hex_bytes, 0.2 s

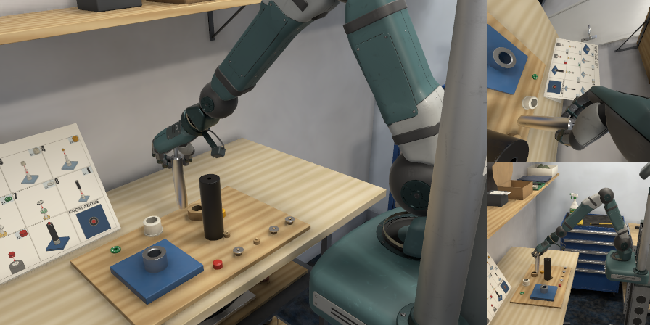R -180 449 976, -3 82 58, -100 0 -5, 20, tips 16 27 124, 21 63 126, 5 61 125. Base. Camera 665, -2 43 90, 100 5 0

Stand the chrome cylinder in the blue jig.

9648C767177E7F6745F0F800800800800800800800800800800800800
